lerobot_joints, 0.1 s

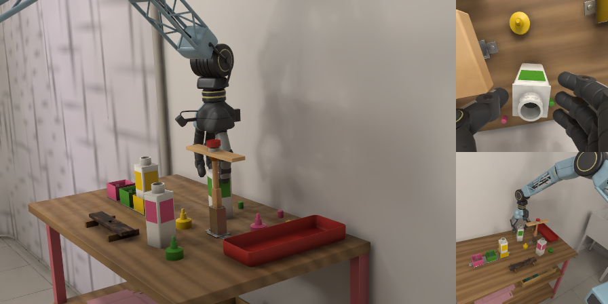R joints -11 57 12 74 -14 51 -56, 837 257 125, 0 -1 -100, 12 99 -1, 66, tips 0 -46 176, 30 44 178, 0 44 178, -30 44 178. Torso joints 582. Camera 165 -1229 516, 42 88 -21, 90 -44 -5
{"j1.pos": -11.3, "j2.pos": 56.6, "j3.pos": 12.3, "j4.pos": 74.0, "j5.pos": -13.7, "j6.pos": 50.9, "j7.pos": -56.3, "grip.pos": 43, "thumb_x.pos": 0.0, "thumb_y.pos": -45.6, "thumb_z.pos": 175.8, "index_x.pos": 30.3, "index_y.pos": 43.9, "index_z.pos": 177.9, "middle_x.pos": 0.0, "middle_y.pos": 43.7, "middle_z.pos": 178.4, "ring_x.pos": -30.3, "ring_y.pos": 44.2, "ring_z.pos": 178.2, "t1.pos": 582.0}

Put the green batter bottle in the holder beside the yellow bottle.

{"j1.pos": -11.3, "j2.pos": 57.2, "j3.pos": 12.2, "j4.pos": 74.0, "j5.pos": -13.8, "j6.pos": 50.2, "j7.pos": -56.2, "grip.pos": 42, "thumb_x.pos": 0.0, "thumb_y.pos": -45.1, "thumb_z.pos": 175.7, "index_x.pos": 30.3, "index_y.pos": 43.2, "index_z.pos": 177.9, "middle_x.pos": 0.0, "middle_y.pos": 43.1, "middle_z.pos": 178.4, "ring_x.pos": -30.3, "ring_y.pos": 42.9, "ring_z.pos": 178.1, "t1.pos": 582.1}
